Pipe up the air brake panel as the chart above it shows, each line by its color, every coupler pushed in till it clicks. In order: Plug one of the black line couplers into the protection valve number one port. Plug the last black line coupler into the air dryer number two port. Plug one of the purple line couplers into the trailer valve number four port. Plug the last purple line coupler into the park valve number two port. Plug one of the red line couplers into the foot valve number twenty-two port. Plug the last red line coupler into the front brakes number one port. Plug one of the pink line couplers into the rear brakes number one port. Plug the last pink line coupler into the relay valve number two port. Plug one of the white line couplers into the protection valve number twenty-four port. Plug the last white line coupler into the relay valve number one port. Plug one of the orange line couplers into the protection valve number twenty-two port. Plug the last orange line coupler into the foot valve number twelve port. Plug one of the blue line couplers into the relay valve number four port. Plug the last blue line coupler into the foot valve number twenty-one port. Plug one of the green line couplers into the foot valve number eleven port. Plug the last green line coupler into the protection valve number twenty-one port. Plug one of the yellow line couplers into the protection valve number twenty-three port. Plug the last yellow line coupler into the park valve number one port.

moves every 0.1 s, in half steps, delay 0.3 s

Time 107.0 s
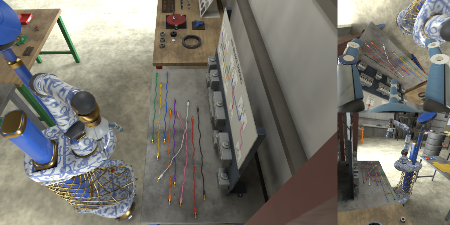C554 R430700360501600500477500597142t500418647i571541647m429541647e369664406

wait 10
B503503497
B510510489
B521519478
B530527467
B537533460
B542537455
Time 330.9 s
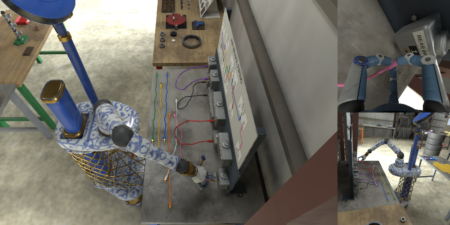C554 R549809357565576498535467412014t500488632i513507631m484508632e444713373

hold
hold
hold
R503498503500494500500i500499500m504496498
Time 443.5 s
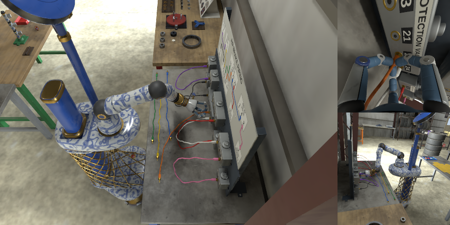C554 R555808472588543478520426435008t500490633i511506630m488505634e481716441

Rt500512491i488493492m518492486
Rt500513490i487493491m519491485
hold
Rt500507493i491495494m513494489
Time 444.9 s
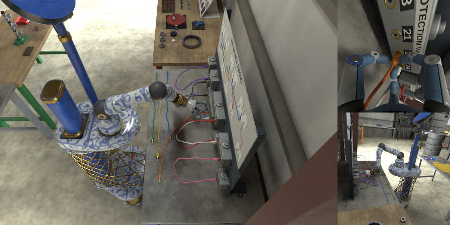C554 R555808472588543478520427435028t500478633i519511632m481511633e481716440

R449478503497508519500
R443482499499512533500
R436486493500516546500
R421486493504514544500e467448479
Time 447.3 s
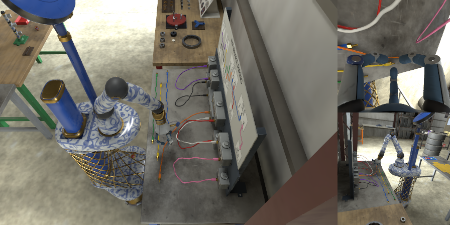C554 R489800404517589457448470420027t500478633i519511632m481511632e438678408

R473536409507544495500
R478540420507536495500
R483540435505530496500e501534452
R490538463501518497500
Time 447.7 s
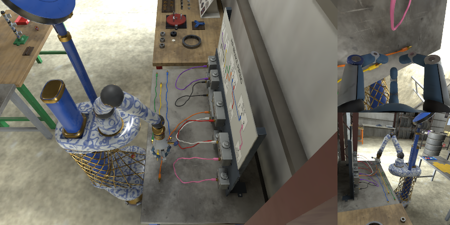C554 R482806383505591459423477441027t500478633i519511632m481511632e436682398

R495534485499508498500
R499520498
hold
hold
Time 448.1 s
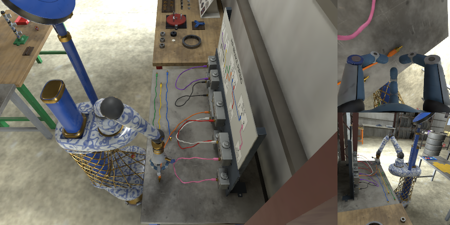C554 R479815372499592461413480455027t500478633i519511632m481511632e438688390

hold
hold
hold
R499512492500494500500
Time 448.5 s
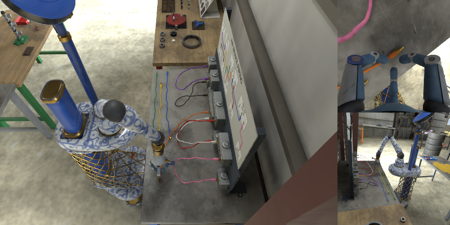C554 R479817372499592461412481456027t500478633i519511632m481511632e438689390

R496528486500488500500
R496536482500486500500
R497538484500486500500
R499532487
R500522491500496500500t500503500i498499500m502499500
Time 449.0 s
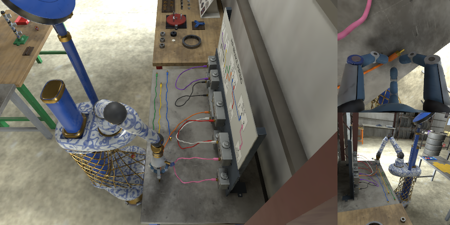C554 R478821369502592461416480450027t500478633i519511632m481511632e440692387

R500516496t500506500i497498502m504497500
R499518498i498498502
R499518498t500503501m504498501
Rt500497501m503498501
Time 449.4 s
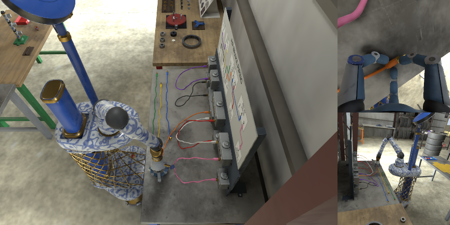C554 R478825367503592461418480447023t500482632i517511629m483510632e441695384

R499518498i496497504
Rt500499500i502500503m501499499
R500518500t500503499i498498501m504497497
Rt500506498i494497500m507495495
R498514501t500506498i493496500m508495495
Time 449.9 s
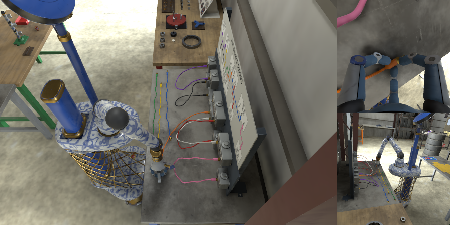C554 R478826367504592460418480447018t500483631i517510628m488508632e441695384

R498510501500500500500
R498508501487500499500m507495495
R498504501473500499500i494496500e532522503
R499502503466500497500
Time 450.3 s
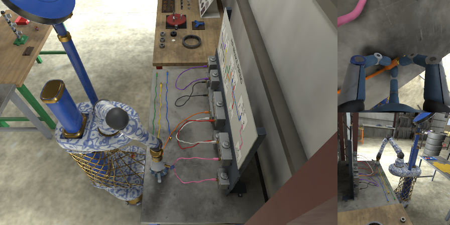C554 R478826367504592460418480446017t500485630i517511627m489508631e441696384

R498500501464500498500t500506498i497498500m508493494
R500500500462500499500
R500500500461500500500t500505498i499500501m508491493
R498500501460500498500
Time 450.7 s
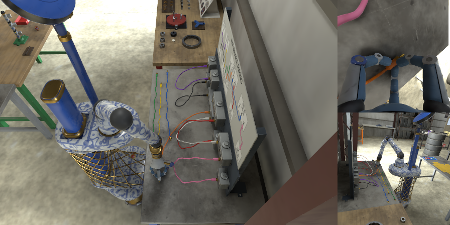C554 R478825367506583444417473451012t500486630i512507627m490509631e448699386

R500498500464500498500e556554519
R500488500476500500500
R500478500i499500500m507489492
R500480500t500504498i500501501m505490494
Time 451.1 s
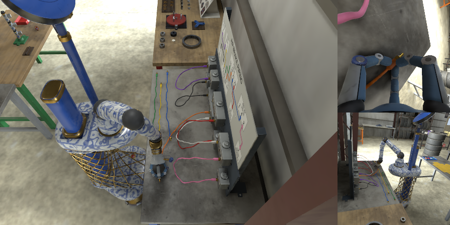C554 R478823367508563422416462461011t500487631i512507628m490509632e460708390

Rt500503499i502502502m504491495
Rt500503498
hold
R500496500t500502498i503501501m503494496
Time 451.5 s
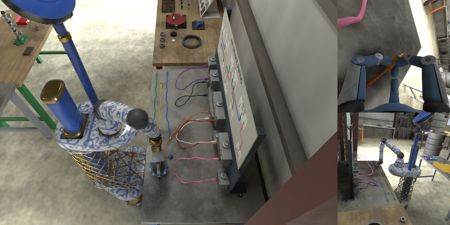C554 R478820367508559420416460463011t500486631i511507628m490508632e460707391

R501480502t500502499i502500501m503495497
R504458505501498502500
R514436511505492502500
R525420517510488502500m502496497e438412529
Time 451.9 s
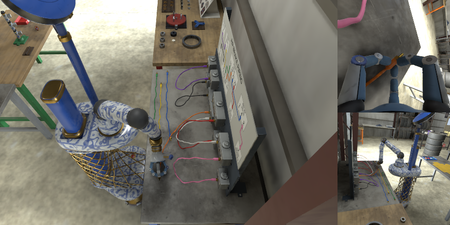C554 R478819367507559420416460463014t500485631i514509630m489508632e460705392

R533410525512484502500
R539408533512482502500t500504498m503495496
R542414547512486502500i499500500m504494496
R544422557510488502500t500505497i499499499
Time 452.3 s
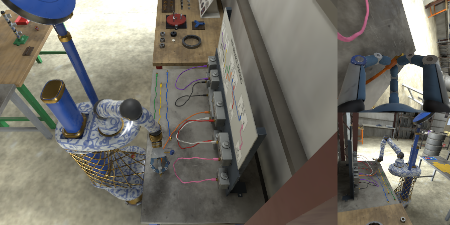C554 R483802371513564424420461453015t500484632i515509630m489508632e448688399

R546432570508492503500i498499499m505493495
R547438578505494502500i497498498m506493494
R547446582503490501500t500505497e487484534
R547454584503484501500i499499500
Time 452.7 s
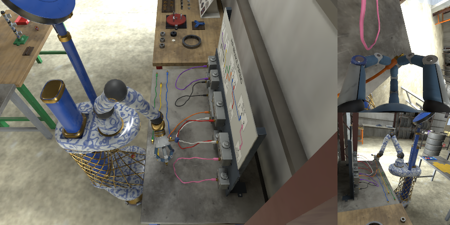C554 R493785383519569430426464444014t500485631i514508630m489508632e437675413

R548460586503478501500
R549464588503472503500
R547468588503466503500i501501501
R546472587504462500500m506492494
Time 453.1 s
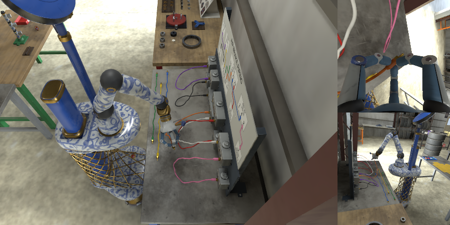C554 R504775401527570434433464435013t500485631i513507629m489508632e435672421

R545476583504462500500
R542478577503462501500e499500503
R541482574503462501500i500500501
R538486566503462503500
